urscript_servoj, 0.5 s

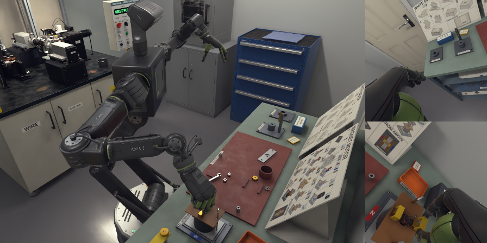R joints 120 109 -117 119 52 -72 41, 344 -550 123, -7 -13 -99, 88 -48 0, 10, tips 15 28 124, 16 63 126, 6 45 62, -10 43 56, -22 42 51. L joints 80 82 -38 137 90 -98 52, 333 302 306, 0 0 -100, -100 0 0, 96, tips 15 12 123, 21 -106 124, 4 -106 125, -13 -107 122, -28 -104 102. Torso joints 436. Base. Camera 376 -1083 775, -13 84 -53, 99 15 -1
servoj([2.0917, 1.9088, -2.0451, 2.0701, 0.9094, -1.2540, 0.7075]) # right
rq_move(227) # right
set_thumb([0.015, 0.028, 0.124]) # right
set_index([0.016, 0.063, 0.126]) # right
set_middle([0.006, 0.045, 0.062]) # right
set_ring([-0.010, 0.043, 0.056]) # right
set_little([-0.022, 0.042, 0.051]) # right
servoj([1.4019, 1.4363, -0.6589, 2.3824, 1.5782, -1.7136, 0.9008]) # left
rq_move(0) # left
set_thumb([0.015, 0.012, 0.123]) # left
set_index([0.021, -0.106, 0.124]) # left
set_middle([0.004, -0.106, 0.125]) # left
set_ring([-0.013, -0.107, 0.122]) # left
set_little([-0.028, -0.104, 0.102]) # left
set_torso([0.436])
set_base([0.000, 0.000, 0.0000])

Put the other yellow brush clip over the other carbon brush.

servoj([2.0781, 1.8990, -2.0665, 2.0717, 0.8817, -1.2402, 0.7322]) # right
rq_move(255) # right
set_thumb([0.016, 0.042, 0.120]) # right
set_index([0.018, 0.049, 0.121]) # right
set_middle([0.006, 0.045, 0.063]) # right
set_little([-0.021, 0.041, 0.051]) # right
